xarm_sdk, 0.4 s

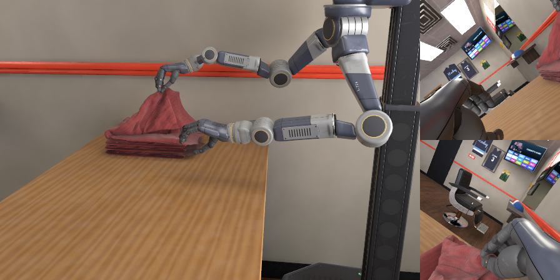R 760 -50 1038, 39 29 -87, 85 25 47, 0, tips 15 41 125, 23 51 126, 2 49 125, -12 47 122, -27 48 109. L 518 306 926, 71 0 -70, -70 1 -71, 39, tips 15 -20 124, 21 -74 125, 4 -74 125, -12 -75 122, -27 -76 109. Base. Camera 119 1511 1309, 26 -92 -28, -96 -27 0
right.set_servo_cartesian([760.4, -50.1, 1037.5, 151.7, -8.6, 111.3])
right.set_gripper_position(0)
right.move_thumb(14.6, 41.0, 124.6)
right.move_index(22.8, 50.9, 125.8)
right.move_middle(1.7, 49.4, 125.3)
right.move_ring(-12.3, 47.0, 121.6)
right.move_little(-27.5, 48.5, 109.4)
left.set_servo_cartesian([518.4, 305.5, 926.1, -134.6, 0.1, -90.4])
left.set_gripper_position(345)
left.move_thumb(15.1, -20.0, 124.1)
left.move_index(20.8, -73.7, 125.2)
left.move_middle(3.9, -74.2, 125.4)
left.move_ring(-12.2, -75.1, 122.0)
left.move_little(-27.3, -76.5, 109.5)
base.move(0.0, 0.0, 0.0)

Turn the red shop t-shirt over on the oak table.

right.set_servo_cartesian([760.4, -50.8, 1037.7, 151.7, -8.6, 111.2])
right.move_thumb(19.6, 78.0, 104.8)
right.move_index(17.7, 27.8, 113.8)
right.move_middle(4.6, 38.7, 119.2)
right.move_ring(-12.4, 47.4, 121.7)
right.move_little(-27.5, 48.4, 109.4)
left.set_servo_cartesian([530.0, 252.9, 914.5, -133.6, -0.1, -87.5])
left.set_gripper_position(346)
left.move_thumb(15.3, -19.8, 124.1)
left.move_little(-27.3, -76.6, 109.5)
base.move(0.1, 0.0, 0.0)
